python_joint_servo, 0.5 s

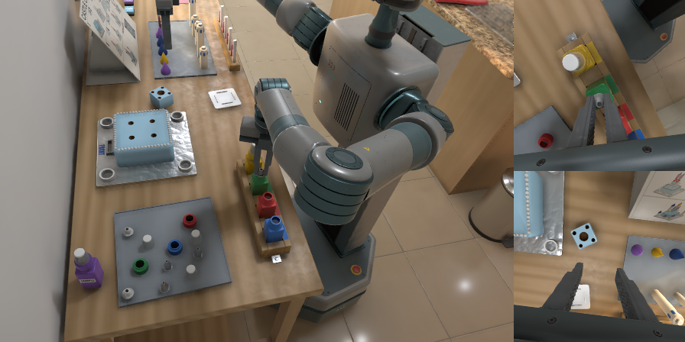R joints 124 79 -104 112 -77 105 -130, 458 -498 1067, 0 0 -100, -26 -96 0, 56. L joints 111 22 -101 135 102 -74 -15, 381 49 971, 0 -1 -100, -83 56 0, 14. Torso joints 659. Base. Camera 768 632 1767, -35 -55 -75, -89 45 9
right.servo_j([2.168, 1.374, -1.819, 1.963, -1.338, 1.834, -2.270])
right.gripper.move(0.056)
left.servo_j([1.934, 0.386, -1.762, 2.350, 1.778, -1.297, -0.263])
left.gripper.move(0.014)
torso.move(0.659)
base.move(0.000, 0.000, 0.000)

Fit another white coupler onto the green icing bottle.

left.servo_j([1.934, 0.385, -1.761, 2.348, 1.781, -1.298, -0.264])
left.gripper.move(0.027)
